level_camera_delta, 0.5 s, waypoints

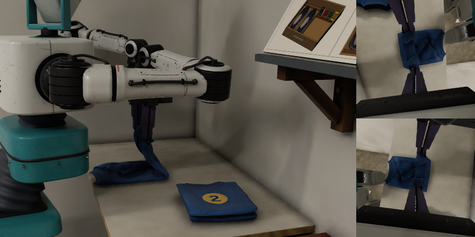R -91 341 1319, -8 97 25, 95 -1 31, 3. L -132 341 1446, 0 100 0, -95 0 -31, 4. Base. Camera 489, 0 21 98, 100 -2 0

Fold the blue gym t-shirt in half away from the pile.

R481512494500500500498 L481512494500500500497 B500500500
